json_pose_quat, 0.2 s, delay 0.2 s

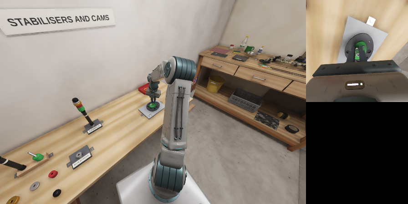R 544 -217 57, 0 0 -100, -78 -62 0, 12. Base. Camera -5 108 645, 63 -37 -68, -51 -86 0
{"arm": {"position": [0.544, -0.217, 0.057], "rotation": [0.000, -0.901, 0.434, 0.003], "gripper": 0.012}, "base": [0.000, 0.000, 0.000]}

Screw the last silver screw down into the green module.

{"arm": {"position": [0.544, -0.217, 0.052], "rotation": [0.000, -0.915, 0.403, 0.002]}}
